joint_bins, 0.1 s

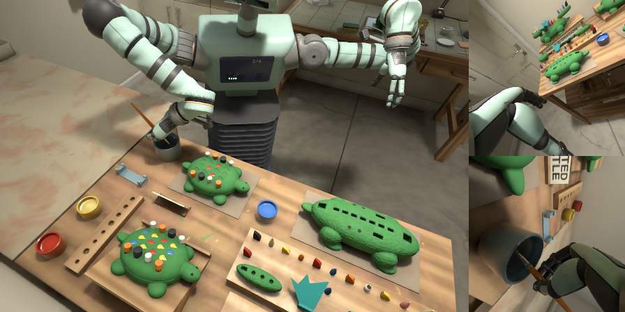R joints 146 62 -130 124 150 -130 140, 401 -296 86, -65 -46 -60, 69 -69 -22, 8, tips 13 27 105, 20 47 105, 5 48 105. L joints 29 87 40 128 140 -133 91, 411 359 206, 0 0 -100, -100 0 0, 81, tips 13 10 103, 18 -89 104, 3 -90 105. Torso joints 113. Base. Camera 1004 -112 632, -67 6 -74, 7 100 2

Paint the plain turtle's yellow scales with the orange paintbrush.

129 131 127 131 126 128 128 0 128 128 128 128 128 128 128 128 128 128 128 128 128 128 128 128 255 128 128 128 128 128 128 128 128 128 128 128 128 128
